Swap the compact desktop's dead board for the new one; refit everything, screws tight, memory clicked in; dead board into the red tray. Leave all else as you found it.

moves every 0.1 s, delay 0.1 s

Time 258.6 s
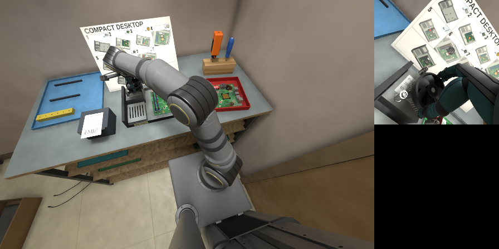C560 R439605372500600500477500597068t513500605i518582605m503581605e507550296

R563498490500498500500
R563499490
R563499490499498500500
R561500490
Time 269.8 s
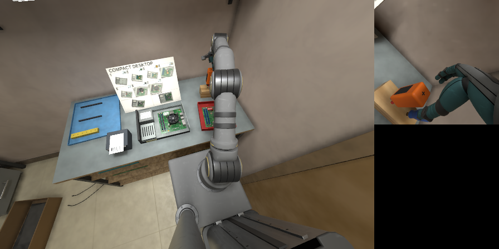C560 R534616430519598503486500599069t513498604i517580605m504581605e526562325

R501511501500501500500t500513501i500490501m500495500
R501523502t500505500i500494500
R501535501500502500500t500503500m500495500
R500542501t500505500i500496500
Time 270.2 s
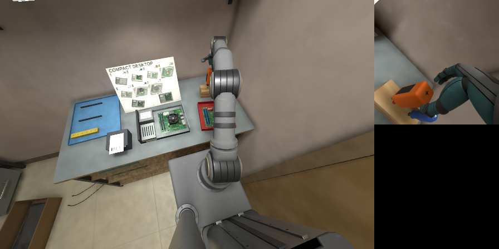C560 R534621430519598503487500599056t513506605i517573605m504576605e526563326

R500541500t500499500i500501500m500498500
R500535500t500499500i500501500
R500526500
R500516500
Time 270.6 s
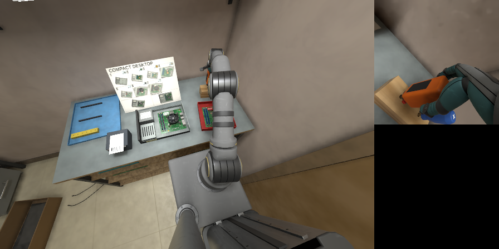C560 R534634430519598502488500599055t513506605i517573605m504574605e525566328

hold
hold
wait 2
Rt500504500i500494500m500495500
hold
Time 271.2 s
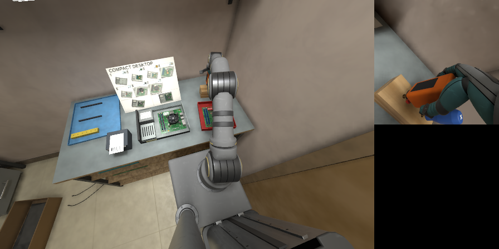C560 R534637430519598503488500599056t513505605i517574605m504574605e525567329

Rm500495500
Rt500504500i500495500m500495500
Rt500504500i500495500m500495500
Rt500504500i500495500m500495500
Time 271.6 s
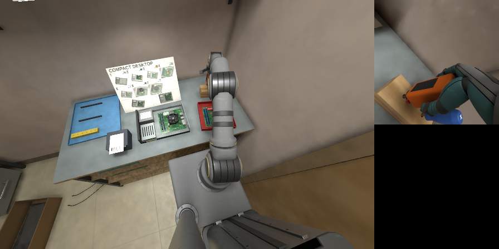C560 R534637430519598503488500599046t513509605i517567605m504568605e525567329

Rt500504500i500495500m500495500
Rt500499500i500501500m500495500
Rt500500499i500499500m499500500
Rt500511498i500494499m500498499
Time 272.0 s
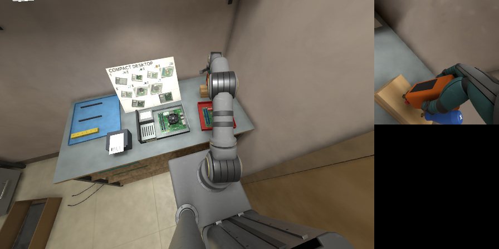C560 R534637430519598503488500599040t513511605i517564605m504563605e525567329

Rt501522495i500486497m500495498
Rt502528493i500482495m500491497
Rt502526494i500483496
Rt502527493i499481495m500490497
hold
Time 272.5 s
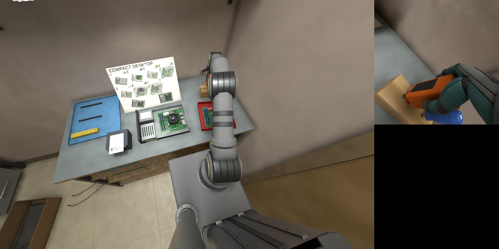C560 R534637430519598503488500599036t513514604i518563605m503563605e525567329

hold
R500492500
R501483500
R501472500
R501464500
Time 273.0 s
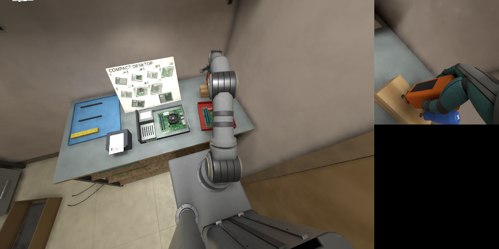C560 R534635430519598502488500599036t513514604i517562605m503562605e525567328

R500460500
R500459500
R500465500
R500472500
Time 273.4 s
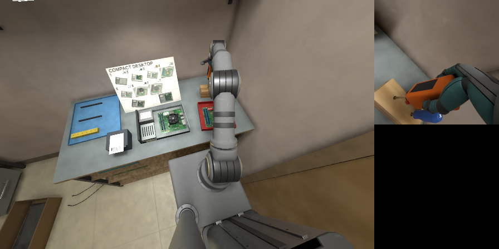C560 R534622430519598502488500599036t513514604i517562605m503562605e526564327

R500482500
hold
hold
hold
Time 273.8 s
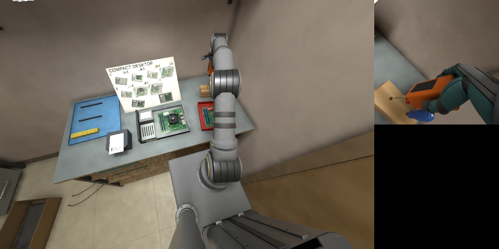C560 R534617431519598503488500599036t513514604i517562605m503562605e526563326

hold
hold
hold
R500499499
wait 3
R487499494
R472499488500499500500
R453498481
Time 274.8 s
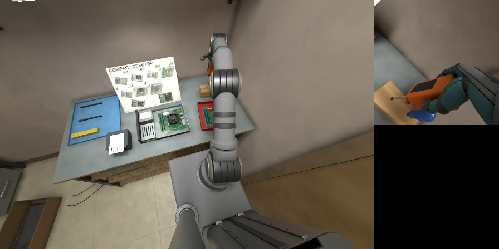C560 R532617430519598503488500599036t513514604i517562605m503562605e525562325

R442498477
R435498474499499500500
R433498473499498500500
R433498473
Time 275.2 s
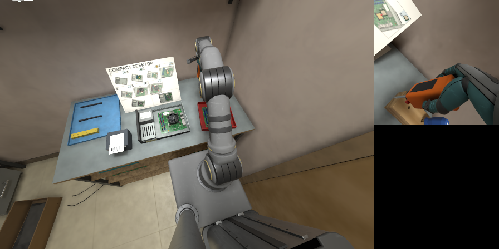C560 R513617422519598503486500599036t513514604i517562605m503562605e517557319

R433498473500498500500
R433498472
R433498471500498500500
R434498470
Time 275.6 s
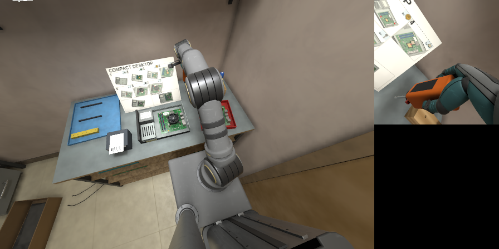C560 R491617412519598503484500599036t513514604i517562605m503562605e509554312

R435498468499498501500
R437498464
R440498459499498500500
R444499454500498500500
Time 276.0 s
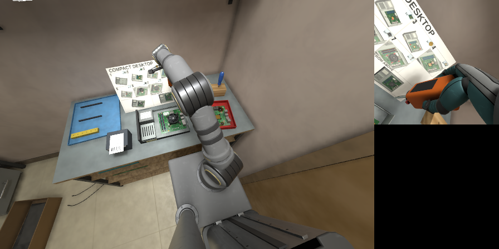C560 R469616401519598503483500598036t513514604i517562605m503562605e501553306

R448499450500498500500
R454498446500498500500
R458498442
R464498438499498500500
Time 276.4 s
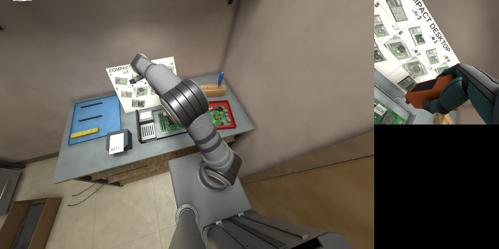C560 R452617384519598504480500598036t513513604i517562605m503562605e497551297

R470499435
R476498432499498500500t501528493m501491498
R482498430
R487498429500498500500
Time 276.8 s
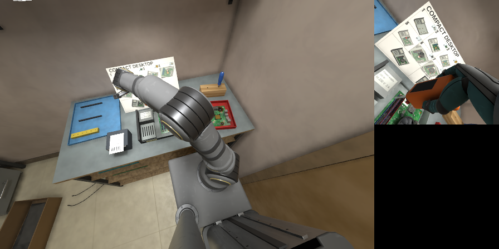C560 R442616362519598504478500598036t512514604i517562605m503562605e498547287

R492499429
R496499428499498500500
R499499428
R500498428499498499500
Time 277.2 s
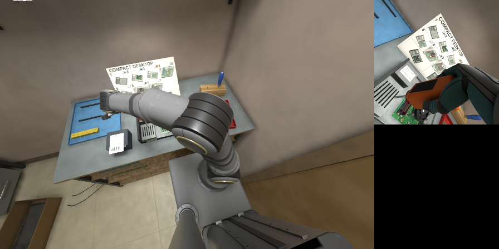C560 R439616338518598504476500597036t512514605i517562605m504563605e505543279

R500499428
R500500427
R500503428499499500500
R500513431499498500500
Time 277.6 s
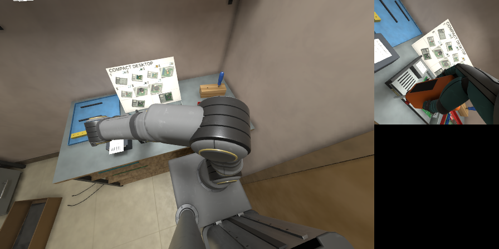C560 R439617313519598505475500597036t512514605i517562605m504563605e512540275

R501525436
R501541448499498499500
R500553461499498499500e475509482
R501563476499498499500
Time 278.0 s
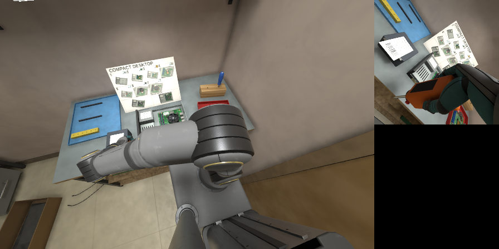C560 R439626293519598505472501596036t512514605i517562605m504563605e510541272

R501568488499498500500
R501570496500498500500t503528492m500490497
R501569500499498501500
R501559500499498501500
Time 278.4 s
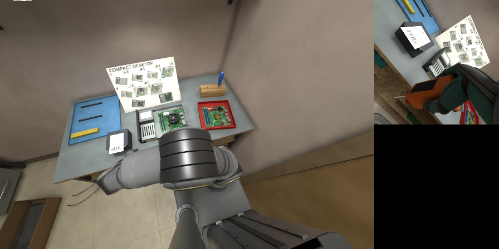C560 R439649288519598505470501595036t512514604i517562605m504563605e499546265

R502546501
R501527501
hold
hold
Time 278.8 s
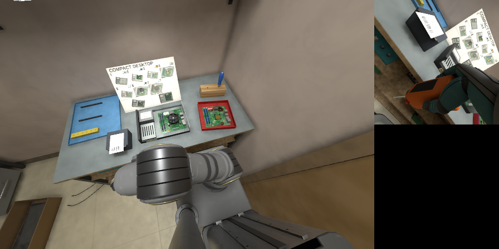C560 R440664288519598505469501595036t512514604i517562605m504563605e489553261

hold
R501499501
hold
R500499505500500499500
R499500512501501498500
R498501515501502498500t504527492
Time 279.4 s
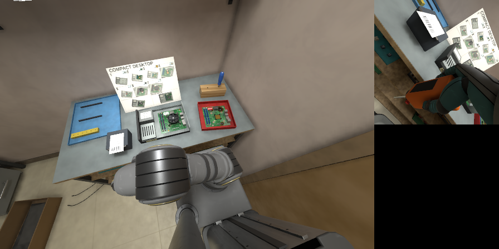C560 R440665288519598505469502595036t512514604i517562605m504563605e488554261

R498500512
R499499506
hold
hold
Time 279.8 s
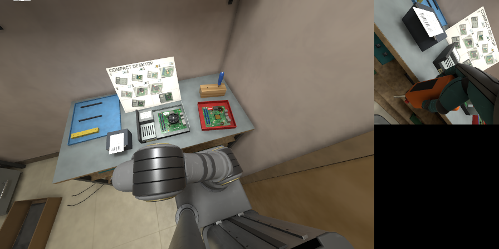C560 R439665292521598505471501596036t514514604i517562605m504562605e486555262

hold
hold
R501498501
Rt501527492
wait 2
R501499503
R500499505
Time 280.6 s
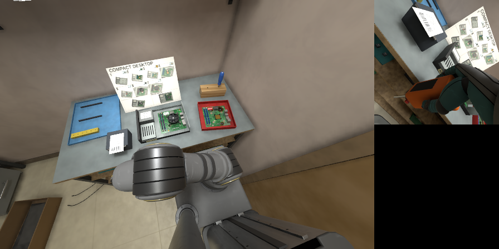C560 R439665292521598505471501596036t514514604i517562605m504562605e486555262

R499498507
R498498508
R498498508t500527493i500482496
R499499508
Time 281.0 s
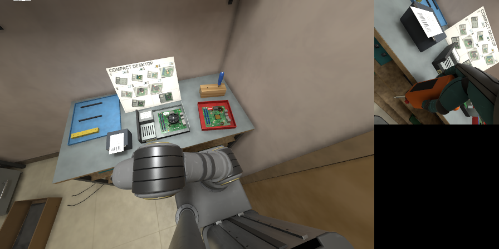C560 R438665294521598505470501596036t514513604i517562605m504562605e486555262

R499499506
hold
hold
hold
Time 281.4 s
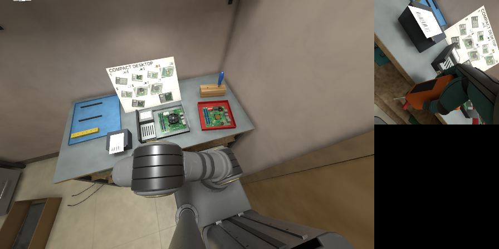C560 R438665295521598505471501596036t512513604i518562605m504562605e486555263

Rt503528492
hold
R502498495
R506498483
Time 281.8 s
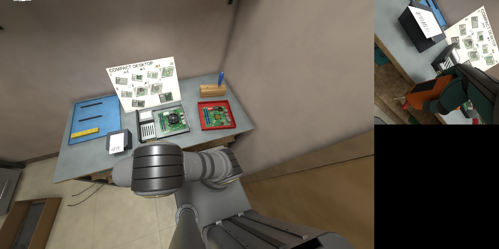C560 R438665295521598505471501596036t512513604i518562605m504562605e486555263

R507498477
R506499482
hold
Rt504528493
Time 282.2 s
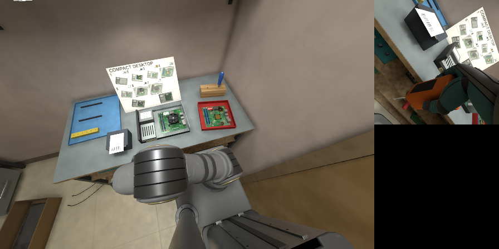C560 R440665289520598505470501596036t512513604i518562605m504562605e487555261

hold
hold
R501485501500503500500
R501470501500506500500
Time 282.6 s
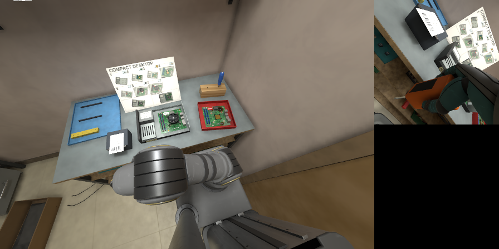C560 R440665289521598505471501596036t513513604i518562605m504562605e487555261

R501451501500510500500
R501440501500512501500
R501433502501514501500
R502430504501514501500
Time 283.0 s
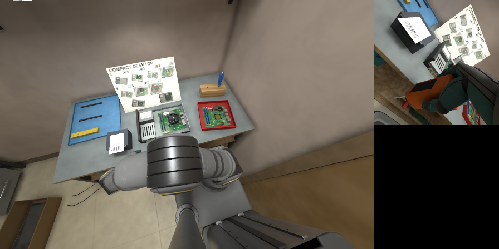C560 R440650289520598503481501598036t514513605i518562605m504562605e493549264

R505431510501514500500
R508434519500514500500
R515443532500512500500
R520454544500510500500
